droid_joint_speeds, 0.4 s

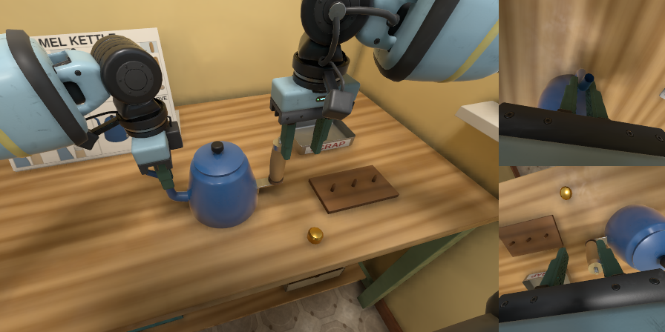R joints 138 41 -89 106 -76 97 -115, 488 -183 972, 0 1 -100, -2 100 1, 46. L joints 129 18 -91 86 97 -91 -19, 545 58 900, -1 0 -100, 100 6 -1, 14. Torso joints 329. Camera 218 -21 1232, 68 -18 -71, -25 -97 0

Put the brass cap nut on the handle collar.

[-0.16, 0.40, -0.10, 0.79, -0.16, -0.22, 0.35, 0.59, -0.01, 0.00, 0.00, 0.00, 0.00, 0.00, 0.00, 0.91, 0.002]
